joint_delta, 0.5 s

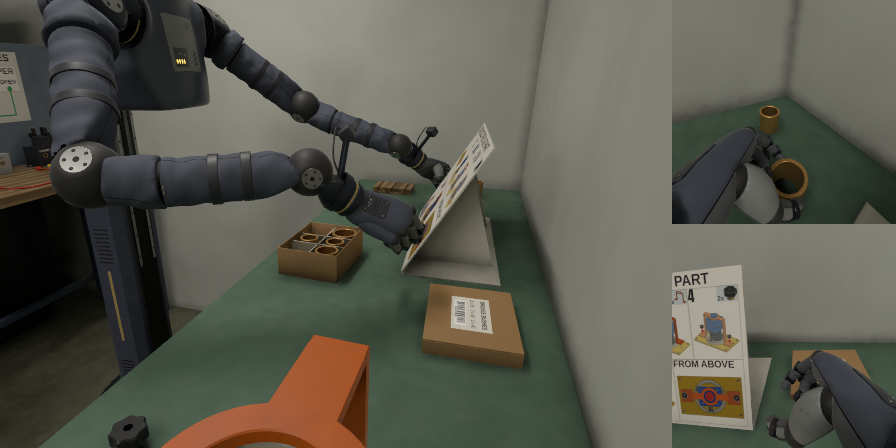R joints 21 38 -28 88 46 -38 52, 620 -222 111, 21 64 -74, 95 -31 0, 22, tips 16 21 124, 15 73 125, 6 43 74, -10 41 65, -22 39 59. L joints 47 22 -46 36 1 -30 115, 774 342 52, 59 -31 -74, -47 -88 0, 32, tips 15 -15 124, 15 -79 125, 6 -44 70, -10 -40 62, -21 -39 56. Torso joints 777. Base. Camera 620 -928 385, -16 93 -34, 99 17 -1

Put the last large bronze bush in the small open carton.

R497502501504499500502501t500500500i500500500m500500500r500500500l500500500 L489544512617536420469485t501479496i502522496m500500495r500499495l500499497
